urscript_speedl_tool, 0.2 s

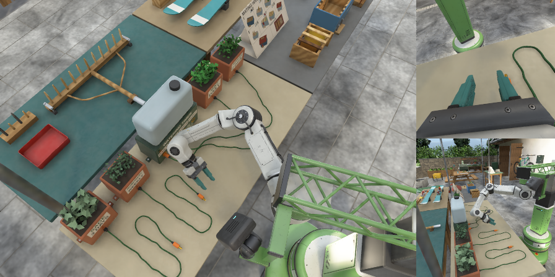R 0 1311 482, 59 62 -51, -66 0 -76, 48. Base. Camera 1386, 0 88 48, 100 0 0

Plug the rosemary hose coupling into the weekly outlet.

speedl(in_tool([0.000, 0.000, 0.000, 0.00, 0.00, 0.00]), a=5)
rq_move(125)
set_base([0.041, 0.138, 0.00])
